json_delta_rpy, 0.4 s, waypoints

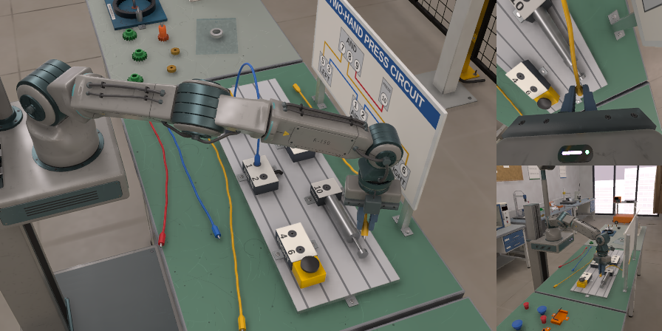R 638 -404 930, -2 -5 -100, 89 -45 1, 14. Camera 132 -1070 1928, 23 66 -72, 94 -33 0

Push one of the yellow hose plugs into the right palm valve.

{"arm": {"position": {"x": -30.9, "y": 26.6, "z": 8.3}, "rotation": {"roll": 13.3, "pitch": -6.7, "yaw": -23.3}, "grip": 0.00}}
